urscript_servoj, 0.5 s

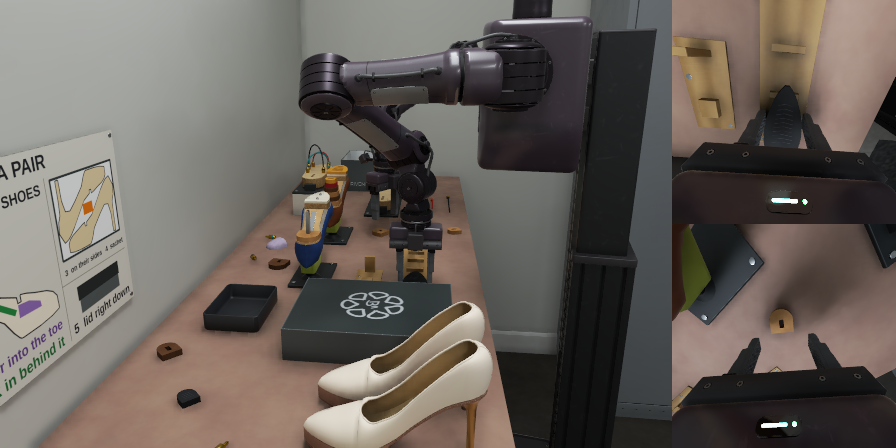R joints 98 61 -122 110 -65 -5 -17, 415 -295 67, 0 0 -100, -44 -90 0, 69. L joints 90 13 -125 123 -60 -19 -65, 258 50 26, 0 0 -100, -98 -17 0, 52. Torso joints 763. Base. Camera 31 1198 507, 32 -90 -29, -94 -33 -2
servoj([1.7048, 1.0617, -2.1288, 1.9135, -1.1298, -0.0875, -0.2966]) # right
rq_move(96) # right
servoj([1.5625, 0.2269, -2.1810, 2.1418, -1.0414, -0.3261, -1.1388]) # left
rq_move(135) # left
set_torso([0.763])
set_base([0.000, 0.000, 0.0000])

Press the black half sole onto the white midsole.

servoj([1.7084, 1.0639, -2.1278, 1.9163, -1.1335, -0.0859, -0.2958]) # right
servoj([1.6911, 0.2623, -2.0652, 2.2307, -1.1285, -0.1846, -1.0696]) # left
rq_move(163) # left
set_torso([0.761])
set_base([0.000, 0.000, 0.0001])
